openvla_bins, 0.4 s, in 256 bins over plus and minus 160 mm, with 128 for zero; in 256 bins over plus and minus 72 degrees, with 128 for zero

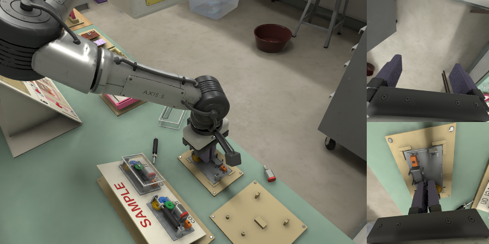R 53 75 667, 3 69 73, -77 48 -42, 6. L 607 -280 678, 3 69 72, -79 46 -41, 94. Camera 571, -3 -69 -72

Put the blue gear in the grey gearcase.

127 128 128 128 128 128 57 128 128 128 128 128 128 255
